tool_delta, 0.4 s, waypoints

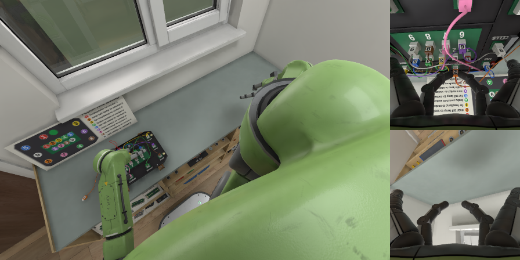R 322 580 538, -7 87 49, -99 0 -14, 126, tips 18 -98 131, 18 104 128, -18 21 146, -18 -22 147. L -345 719 252, -28 88 38, -85 -4 -53, 126, tips 18 98 131, 18 -104 128, -18 -10 146, -18 14 147. Base. Camera 789, 0 87 49, 100 0 0

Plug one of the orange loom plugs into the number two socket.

R500500500t500500500i500500500m500500501r500500500 L516499505500500500500i500500499m500508497r499492497 B500500500
